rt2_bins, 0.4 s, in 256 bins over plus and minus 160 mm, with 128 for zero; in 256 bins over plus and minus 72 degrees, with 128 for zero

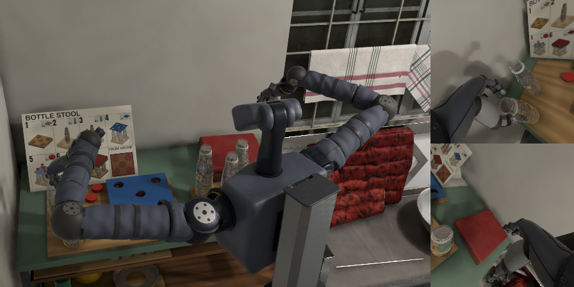R 451 -392 315, 0 0 -100, 100 0 0, 96, tips 15 -12 123, 21 106 124, 4 106 125, -13 107 122, -28 104 102. L 538 398 250, 0 0 -100, -82 -57 0, 45, tips 15 -16 125, 24 -77 126, 7 -76 126, -10 -40 66, -22 -39 60. Base. Camera -759 875 1255, 65 -54 -53, -62 -79 5

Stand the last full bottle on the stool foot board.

0 128 128 128 128 128 128 0 128 128 128 128 128 128 128 128 128 128 128 128 128 128 128 128 129 121 128 128 128 209 128 123 128 128 135 127 128 134 127 128 128 128 128 128 128 128 128 128
